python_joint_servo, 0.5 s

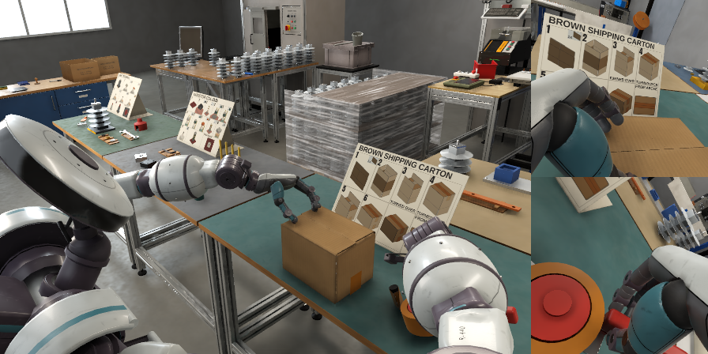R joints 148 59 -116 102 62 -58 35, 840 -378 104, 8 -33 -94, 98 21 0, 16, tips 22 40 153, 33 77 154, 8 77 153. L joints 109 58 -68 111 74 -36 69, 802 103 184, 7 -77 -64, -99 1 -11, 70, tips 22 -13 153, 30 -103 155, 6 -103 154. Torso joints 289. Base. Camera 26 -706 796, 57 72 -41, 77 -64 -5
right.servo_j([2.581, 1.024, -2.033, 1.787, 1.079, -1.020, 0.616])
right.gripper.move(0.016)
right.move_thumb(0.022, 0.040, 0.153)
right.move_index(0.033, 0.077, 0.154)
right.move_middle(0.008, 0.077, 0.153)
left.servo_j([1.895, 1.016, -1.195, 1.930, 1.291, -0.632, 1.210])
left.gripper.move(0.070)
left.move_thumb(0.022, -0.013, 0.153)
left.move_index(0.030, -0.103, 0.155)
left.move_middle(0.006, -0.103, 0.154)
torso.move(0.289)
base.move(0.000, 0.000, 0.000)

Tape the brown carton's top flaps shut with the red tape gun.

right.servo_j([2.613, 0.897, -2.014, 1.885, 0.827, -1.304, 0.624])
right.gripper.move(0.001)
right.move_thumb(0.024, 0.063, 0.145)
right.move_index(0.032, 0.066, 0.150)
right.move_middle(0.008, 0.068, 0.150)
left.servo_j([1.888, 1.013, -1.201, 1.927, 1.281, -0.626, 1.205])
left.gripper.move(0.074)
left.move_thumb(0.016, -0.010, 0.152)
left.move_middle(0.004, -0.105, 0.155)
